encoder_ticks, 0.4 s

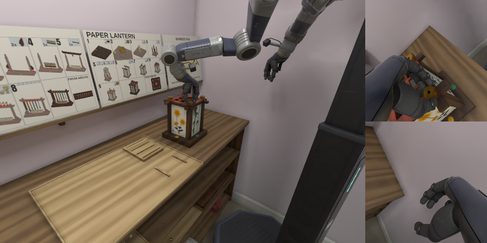R joints -97 76 139 132 -24 -33 -30, 303 -199 328, 0 0 -100, 83 -56 0, 34, tips 15 23 125, 24 71 126, 6 71 125, -10 40 67, -21 39 60. L joints -32 45 97 82 -20 -106 -135, 410 223 236, 0 0 -100, -19 98 0, 22, tips 16 -27 125, 24 -64 125, 6 -65 126, -10 -41 56, -22 -42 51. Torso joints 836. Base. Camera -256 693 498, 76 -49 -41, -53 -85 3
946,2909,3633,3545,1776,1674,1704,34,15,23,125,24,71,126,6,71,125,-10,40,67,-21,39,60,1685,2564,3155,2977,1818,843,514,22,16,-27,125,24,-64,125,6,-65,126,-10,-41,56,-22,-42,51,836,0,0,2048

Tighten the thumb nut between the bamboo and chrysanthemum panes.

946,2910,3632,3546,1774,1673,1704,34,15,23,125,24,71,126,6,71,125,-10,41,66,-21,39,60,1556,2661,3406,3153,1896,1067,721,34,15,-22,125,24,-71,125,6,-71,126,-10,-40,62,-22,-40,55,835,0,0,2048
